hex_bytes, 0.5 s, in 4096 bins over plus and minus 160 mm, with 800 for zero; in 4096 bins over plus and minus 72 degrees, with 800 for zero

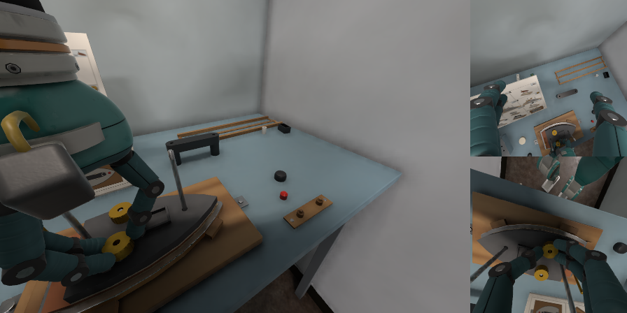R -122 156 92, 0 100 -1, -65 -1 -76, 14, tips 0 -16 145, 12 16 146, -12 15 146. L -241 -178 312, -1 86 51, 99 -6 13, 126, tips 0 75 145, 12 -74 147, -12 -74 147. Base. Head -8 32. Camera 224, 0 53 85, 100 0 0

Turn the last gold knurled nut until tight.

7F181080580B8043FAD5180075382E800896821800896820800800800800800800000800800800800800800800800800800800800800800
